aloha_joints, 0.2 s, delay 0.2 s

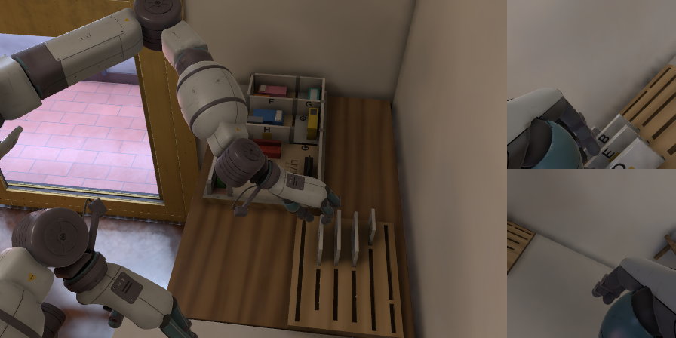R joints 124 43 -76 127 62 -98 81, 652 -75 250, 0 -1 -100, 100 -5 1, 119, tips 21 -14 152, 30 130 154, 6 130 155. L joints 137 61 -119 110 31 -63 76, 825 391 103, 25 30 -92, -95 -13 -30, 17, tips 21 -39 154, 30 -77 155, 5 -76 154. Torso joints 356. Base. Camera 947 -425 1042, -23 68 -70, 95 33 0
[2.395, 1.062, -2.078, 1.918, 0.543, -1.106, 1.334, 0.14, 0.021, -0.039, 0.154, 0.030, -0.077, 0.155, 0.005, -0.076, 0.154, 2.164, 0.756, -1.330, 2.215, 1.085, -1.706, 1.416, 1.00, 0.021, -0.014, 0.152, 0.030, 0.130, 0.154, 0.006, 0.130, 0.155, 0.356, 0.000, 0.000, 0.000]

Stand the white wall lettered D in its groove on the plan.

[2.365, 1.023, -2.068, 1.885, 0.515, -1.107, 1.355, 0.14, 0.021, -0.039, 0.154, 0.030, -0.077, 0.155, 0.005, -0.077, 0.154, 2.162, 0.758, -1.330, 2.214, 1.085, -1.704, 1.415, 1.00, 0.021, -0.014, 0.152, 0.030, 0.130, 0.154, 0.006, 0.130, 0.155, 0.356, 0.000, 0.000, 0.000]
